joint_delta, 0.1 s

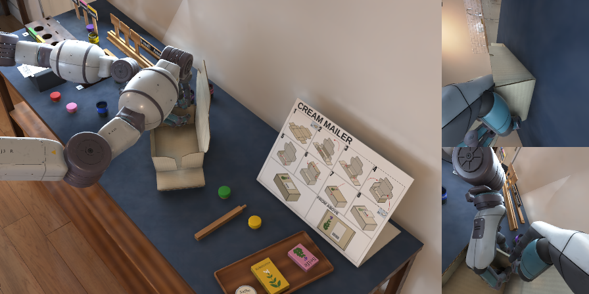R joints 88 6 -67 58 67 -65 -30, 863 146 95, 8 -16 -98, 31 94 -13, 0, tips 18 48 151, 31 59 152, 5 63 154. L joints 62 40 -52 85 85 -29 -108, 862 150 37, 85 -11 -52, 16 98 7, 14, tips 21 -43 151, 30 -81 153, 6 -76 152. Torso joints 489. Base. Camera 502 -1241 1324, 24 66 -71, 94 -34 0

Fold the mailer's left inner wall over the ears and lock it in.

R498498498493499503496500t501499500i501507502m500501501 L500498500497503499494486t503478492i499511497m500505498 B500500500
